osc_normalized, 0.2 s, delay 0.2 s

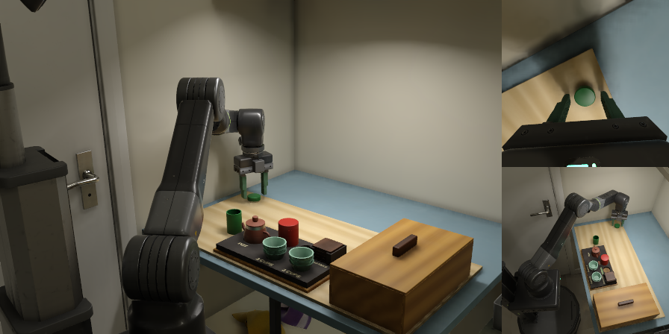R 609 439 37, 0 0 -100, 98 -19 0, 57. Base. Camera -339 -805 641, 57 76 -32, 79 -61 -3

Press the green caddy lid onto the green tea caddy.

[0.000, 0.000, -0.003, 0.000, 0.000, 0.000, 0.68, 0.000, 0.000, 0.000]
